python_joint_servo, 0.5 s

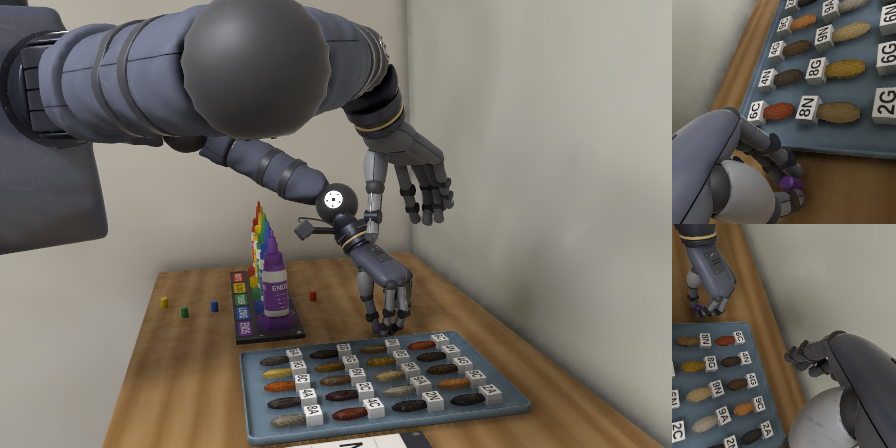R joints 91 94 -87 136 -105 60 -150, 406 -315 237, 0 0 -100, 96 30 0, 96, tips 15 -12 123, 21 106 124, 4 106 125, -13 107 122, -28 104 102. L joints 81 3 -116 61 120 -30 -40, 554 -111 18, 0 0 -100, -17 99 0, 8, tips 15 -34 125, 24 -56 127, 6 -57 126, -10 -40 66, -21 -39 59. Torso joints 765. Base. Camera -173 -949 395, 60 78 -18, 79 -61 -5
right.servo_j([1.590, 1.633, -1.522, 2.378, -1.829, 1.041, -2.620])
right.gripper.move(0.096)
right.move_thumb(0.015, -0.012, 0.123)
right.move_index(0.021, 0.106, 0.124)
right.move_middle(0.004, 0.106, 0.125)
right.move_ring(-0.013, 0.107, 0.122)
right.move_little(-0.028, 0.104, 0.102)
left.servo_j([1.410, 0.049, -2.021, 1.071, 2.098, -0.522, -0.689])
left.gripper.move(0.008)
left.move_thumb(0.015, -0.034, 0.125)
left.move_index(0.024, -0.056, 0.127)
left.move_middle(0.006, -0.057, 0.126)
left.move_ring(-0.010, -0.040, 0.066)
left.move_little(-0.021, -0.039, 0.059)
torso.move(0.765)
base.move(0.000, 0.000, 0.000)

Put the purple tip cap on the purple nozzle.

right.servo_j([1.592, 1.632, -1.519, 2.380, -1.827, 1.045, -2.618])
left.servo_j([1.589, 0.132, -2.080, 1.288, 2.126, -0.496, -0.576])
left.gripper.move(0.000)
left.move_thumb(0.017, -0.049, 0.120)
left.move_index(0.022, -0.048, 0.123)
left.move_middle(0.006, -0.052, 0.123)
left.move_ring(-0.010, -0.040, 0.063)
left.move_little(-0.021, -0.039, 0.057)
